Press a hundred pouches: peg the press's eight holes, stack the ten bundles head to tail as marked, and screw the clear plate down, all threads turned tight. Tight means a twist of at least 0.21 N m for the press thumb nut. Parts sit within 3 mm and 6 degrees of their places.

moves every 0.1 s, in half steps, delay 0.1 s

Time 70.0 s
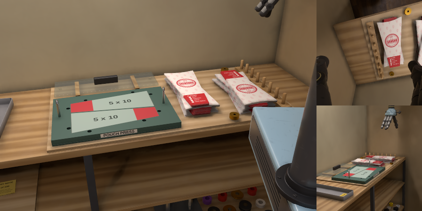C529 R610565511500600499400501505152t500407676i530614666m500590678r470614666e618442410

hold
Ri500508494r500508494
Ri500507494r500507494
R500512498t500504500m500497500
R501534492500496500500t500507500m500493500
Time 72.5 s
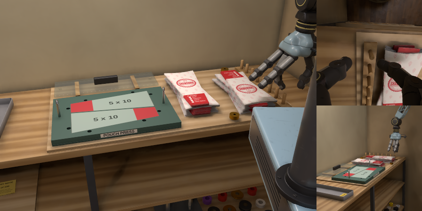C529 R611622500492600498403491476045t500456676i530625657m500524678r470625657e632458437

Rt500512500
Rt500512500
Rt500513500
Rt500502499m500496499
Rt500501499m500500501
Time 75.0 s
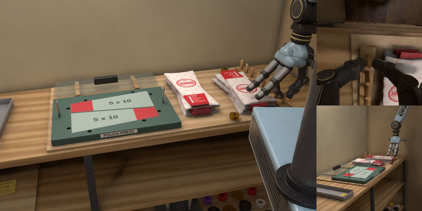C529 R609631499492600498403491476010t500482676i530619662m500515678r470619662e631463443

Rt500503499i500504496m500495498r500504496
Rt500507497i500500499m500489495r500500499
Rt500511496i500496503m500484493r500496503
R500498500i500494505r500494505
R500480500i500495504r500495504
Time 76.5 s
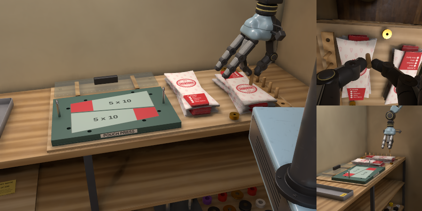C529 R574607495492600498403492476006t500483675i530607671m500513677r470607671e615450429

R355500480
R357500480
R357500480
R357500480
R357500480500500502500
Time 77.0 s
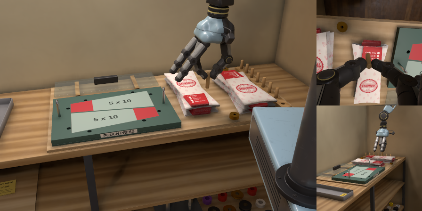C529 R538607490492600498403492476006t500483675i530607671m500513677r470607671e598453433

R359504480
R363512481e420528518
R387534485e424536524
R419558487e433542531
R458564495
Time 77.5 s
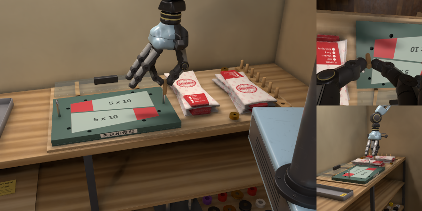C529 R506612486493600498403492476006t500483675i530607671m500513677r470607671e578460438

R484554499
R498530500
hold
hold
R502500498
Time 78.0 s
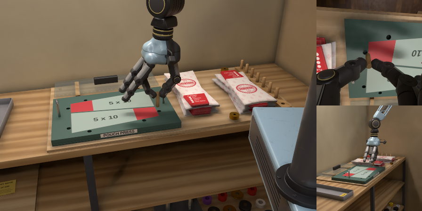C529 R502621485492600498403492476006t500483675i530607671m500513677r470607671e571466443

hold
R502502500t500514494m500479490
R502504502t500521490m500469483
R504510502
R504512502500500498500m500468483
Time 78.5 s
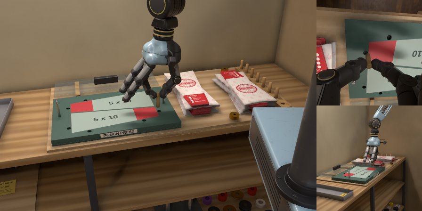C529 R502622485492600498403491476005t500484675i530607671m500513677r470607671e571466443

R504512502
R502510502
R504510502
R504510500
R502512500
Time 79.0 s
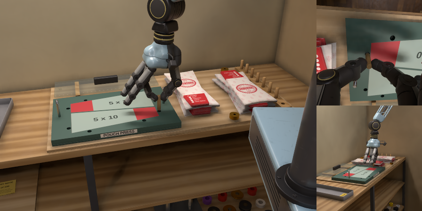C529 R503625486493600498403492476005t500484675i530607671m500513677r470607671e570468445

R502514500
R500514500
R502512498
R502514498
R502516500
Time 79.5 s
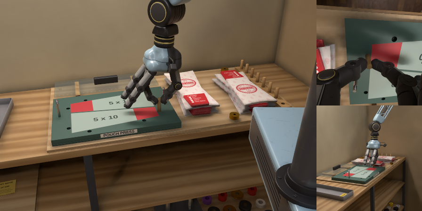C529 R503627486493600498403492476005t500485675i530607671m500513677r470607671e569469446

R500520500
R500522500
R500520498
R502518498
R502518498
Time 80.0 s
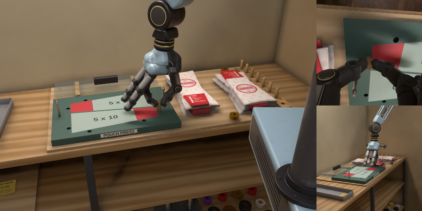C529 R503630486492600498403492476005t500485674i530607671m500513677r470607671e568470447

hold
R500516500500500498500
hold
hold
R500508498t500517492m500471485
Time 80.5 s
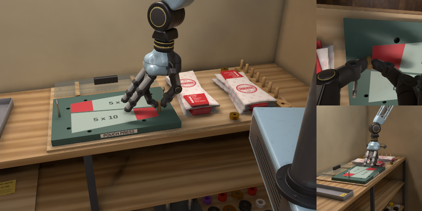C529 R503630486493600499403493476004t500485674i530607671m500513677r470607671e568471447

R500502498t500508497m500486494
R500502498t500499500m500499500
R500500500m500501500
R500498500
R500494500t500499500
R502476498t500498500m500501500
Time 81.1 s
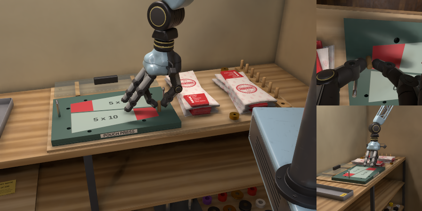C529 R503630486493600498403493476009t500483675i530607671m500515678r470607671e568470446

R506456500t500496499m500503499
R520432506m500503499
R541424509t500497500i500506496m500504500r500506496
R579436519t500498501i500510493r500510493
R610460525t500498502i500513490m500502501r500513490
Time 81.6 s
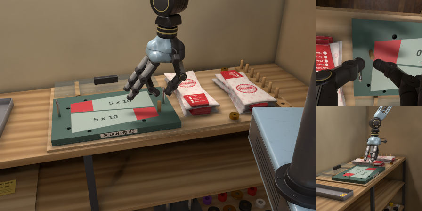C529 R507618487493600499403493476015t500480674i530608670m500518677r470608670e574463441

R630484533498500502500i500510492m500502501r500510492
R632496533t500499501i500509493r500509493
R632500533i500508493m500501500r500508493
R634502531t500499500i500505495r500505495
R634500531
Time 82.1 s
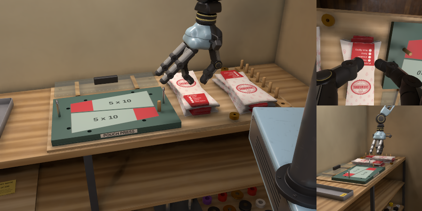C529 R537613494492600498403491476020t500478676i530622660m500521678r470622660e595457439

R634500531i500501499r500501499
R632500531
R632502531
R632500531
R632500531e560502497
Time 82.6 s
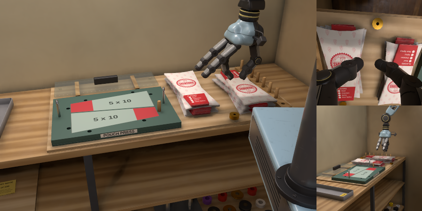C529 R570613501491600498403491476021t500477676i530625657m500521678r470625657e613456438

R632506531e558508501
R624514530500500500500e558514507
R602532524
R575544518
R541550509
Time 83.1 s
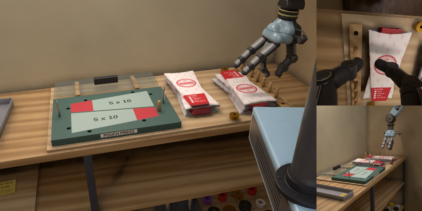C529 R601616509491600497403490476021t500477676i530625657m500521678r470625657e629458439

R518540505
R506524500
hold
hold
hold
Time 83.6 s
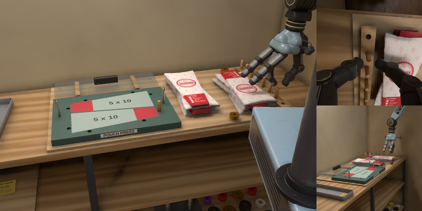C529 R607624510491600497403491476021t500477676i530625657m500521678r470625657e632463444

R496514502
R494528503t500501500m500499500
R496536504m500498500
R500530502t500504499i500496504m500493498r500496504
R500518500t500502500i500501500m500498500r500501500
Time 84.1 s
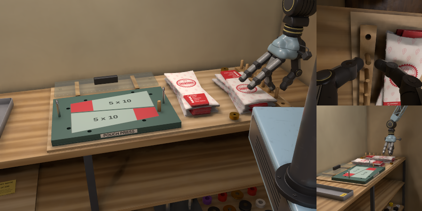C529 R606629510491600497403491476019t500477676i530625657m500520678r470625657e632466447

Rt500504500m500496500
Rt500504500m500497501
hold
Rt500504500i500500499m500496500
Rt500500501m500499499
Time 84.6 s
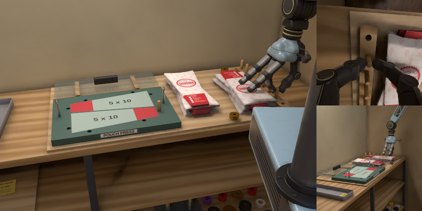C529 R606631510491600497403491476010t500482676i530624657m500515678r470624657e632467449

Rt500503499i500499501m500493497r500499501
Rt500507497i500497502m500487495r500495504
Rt500510496i500495504m500485494r500491508
R500496500i500491507r500491507
R500478500t500510496i500492506m500486494r500492506
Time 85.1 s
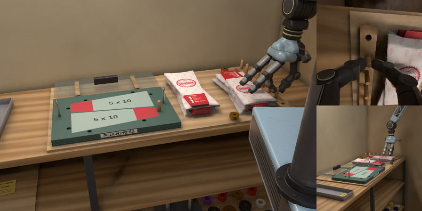C529 R606631510491600497403491476007t500483676i530618663m500513677r470618663e632467449

R498452498i500492506r500492506
R490422495i500492505r500492505
R475404490i500493504r500492505
R438408479
R400428466i500495503r500493504
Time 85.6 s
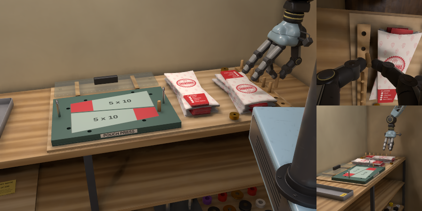C529 R603614509491600498403491476007t500483675i530605671m500513677r470606671e630459440

R371462457i500494503r500494503
R363486457498500500500
R361500454r500496502
R361500452i500497501r500496502
R361498452i500497501r500496502
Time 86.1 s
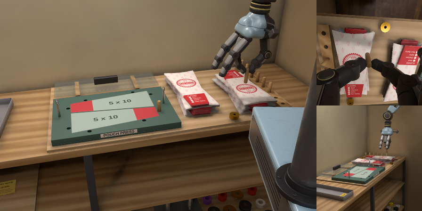C529 R571607499492600497403492476007t500483675i530599675m500513677r470599675e615453433

R361498452
R361500452i500497501
R361500452
R363500453
R363500455
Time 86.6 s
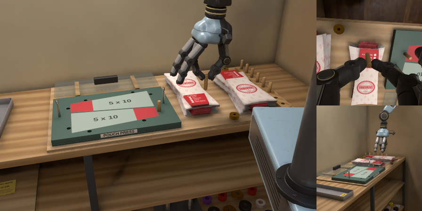C529 R536607487492600497403492476007t500483675i530594676m500513677r470596676e598453433

R363500453
R361502452
R365508453
R373522457
R404550468
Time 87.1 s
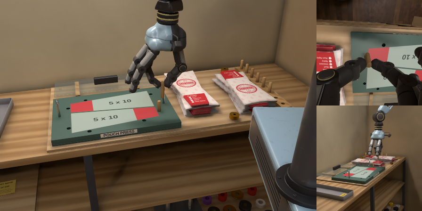C529 R502608475493600497403492476007t500483675i530594676m500513677r470596676e579457434

R439572481
R475570492
R492552497
R502526500
hold
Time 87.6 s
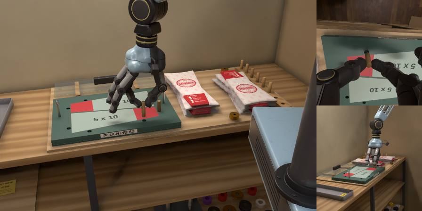C529 R491623472492600497403492476007t500483675i530594676m500513677r470596676e564466439

R502500500
hold
hold
R502502502t500516493i500503499m500478490r500501499
R502506502t500521490i500502499m500470485
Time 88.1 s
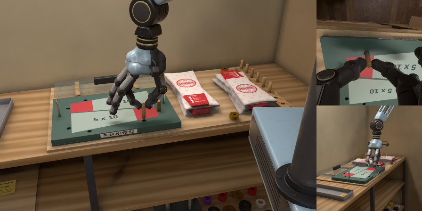C529 R491623472492600498403492476007t500483675i530594676m500513677r470596676e564466440

R502510502t500522490m500469484r500500499
R502512500i500499500r500499500
R502512500t500521490
R500512500i500499501r500499501
R500514500
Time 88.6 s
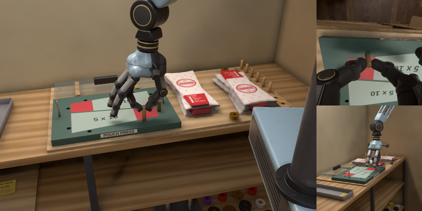C529 R491626472492600498403491476005t500484675i530595676m500513677r470596675e563468441

R500514500
R502514500
R502514500
R502516498
R502516498
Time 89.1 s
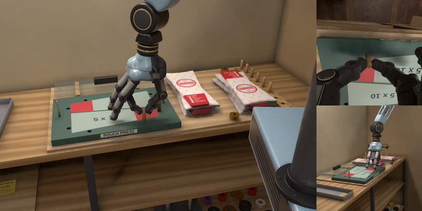C529 R491628472492600498403491476005t500484675i530595676m500513677r470595676e562469442

R502516500
R500514500
R500516500
hold
Rm500468483
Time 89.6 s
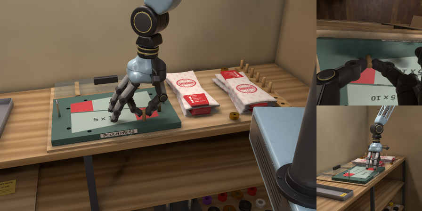C529 R491630472492600498403491476005t500485674i530595676m500513677r470595676e561470443

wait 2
R500508498t500511496m500481492
R500502498t500501500m500498500
R500500498t500499500m500500501e496498496
R500500500m500500499e496498496
R500498500t500499499m500500499
R500494500m500500499
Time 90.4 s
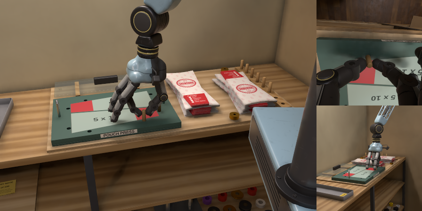C529 R491630472492600498403492476009t500483675i530595676m500515678r470595676e561470442

R502476500t500496500m500503500
R506454500t500496500
R521432508
R543424518i500513493m500503500r500513493
R577438534t500499501i500517491r500517491
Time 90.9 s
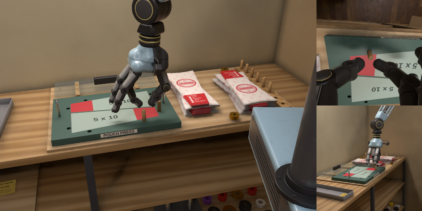C529 R494620473492600498403491476016t500479675i530595676m500518678r470595676e565465439

R606462549t500499501i500521487m500502500r500517490
R624484556t500499501i500516489r500516489
R628496557t500499501i500513490m500501500r500514489
R626500555i500509493r500511491
R628502557
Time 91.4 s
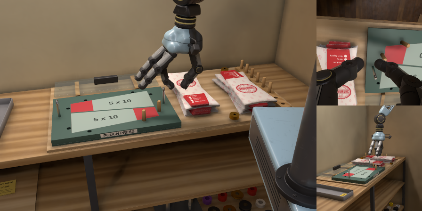C529 R521613485491600498403491476020t500477676i530621661m500520678r470620661e585458437

R628500557i500503498r500503497
R628500557
R626500555
R626500557
R626500557
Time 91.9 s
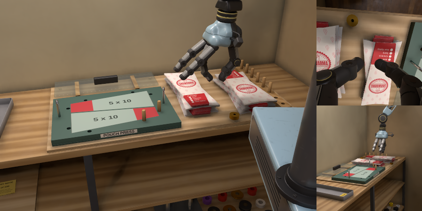C529 R552613499491600497403491476020t500477676i530624658m500521678r470624657e603457440

R626500557
R626500555
R626502557
R626506555e553516510
R620512552e551520516
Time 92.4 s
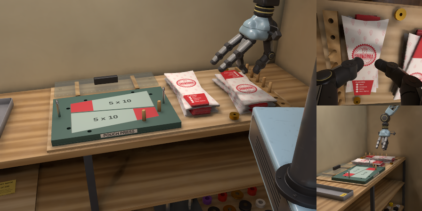C529 R584613513491600497403491476020t500477676i530624658m500521678r470624657e621459442

R599530542
R575546534
R543550520
R517540509
R504522500
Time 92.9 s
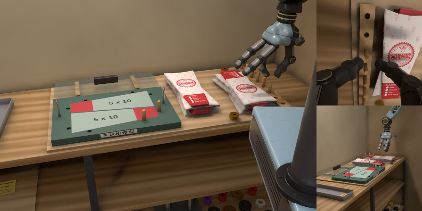C529 R603622521491600496403490476020t500477676i530624658m500521678r470624657e632467448

R500510500
hold
hold
hold
R500514498
R500530498t500502500m500499500
